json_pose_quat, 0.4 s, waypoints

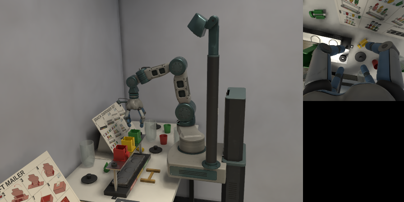R 434 -139 221, 0 1 -100, -52 -85 0, 72, tips 0 -46 158, 58 0 158, 0 45 158, -58 0 158. Base. Camera -183 1470 851, 29 -92 -28, -96 -29 -4
{"arm": {"position": [0.434, -0.139, 0.221], "rotation": [0.003, -0.963, 0.270, 0.002], "gripper": 0.072, "thumb": [0.000, -0.046, 0.158], "index": [0.058, 0.000, 0.158], "middle": [0.000, 0.045, 0.158], "ring": [-0.058, 0.000, 0.158]}, "base": [0.000, 0.000, 0.000]}

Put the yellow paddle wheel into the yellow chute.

{"arm": {"position": [0.443, -0.196, 0.144], "rotation": [0.002, -0.948, 0.318, 0.001], "gripper": 0.071, "thumb": [0.000, -0.045, 0.158], "ring": [-0.059, 0.000, 0.158]}, "base": [0.000, 0.000, 0.001]}
